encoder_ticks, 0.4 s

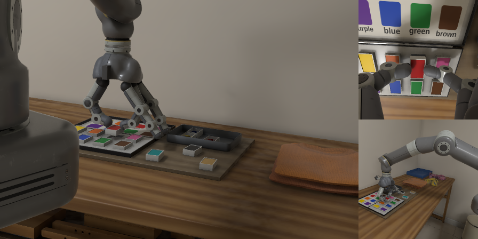R joints -44 64 -28 60 7 74 68, 680 356 42, 0 -2 -100, 31 -95 2, 20, tips 0 -24 158, 30 111 167, 0 19 161, -30 117 164. Torso joints 745. Camera -237 -502 374, 78 58 -24, 60 -80 6
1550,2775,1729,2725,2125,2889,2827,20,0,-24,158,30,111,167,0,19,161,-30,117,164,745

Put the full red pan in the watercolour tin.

1544,2785,1724,2726,2124,2879,2841,5,0,-22,157,30,114,165,0,16,159,-30,119,162,745
